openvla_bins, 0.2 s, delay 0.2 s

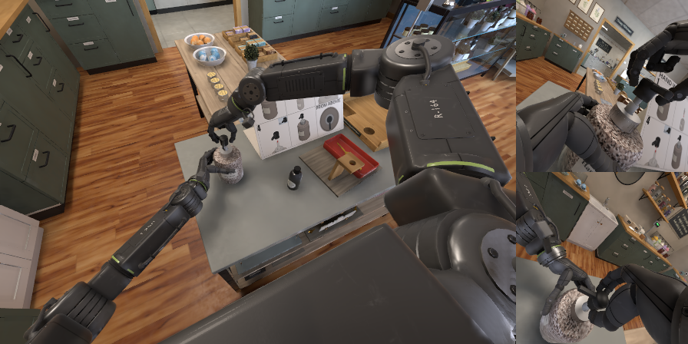R -103 -100 605, -1 58 82, -99 -11 7, 29, tips 13 19 103, 20 61 105, 5 61 105, -8 35 47, -19 35 44. L -117 -43 676, 77 -32 55, 60 65 -47, 81, tips 13 20 99, 17 -95 102, 3 -95 102, -11 -92 101, -24 -89 85. Base. Head -25 54. Camera 1481, 0 -58 -81

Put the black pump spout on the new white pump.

142 116 114 128 128 128 156 128 121 128 128 136 128 128 135 128 128 127 130 128 127 129 116 133 120 128 128 128 255 129 128 128 128 128 130 128 127 127 128 128 128 127 127 126 128 128 128 128 128
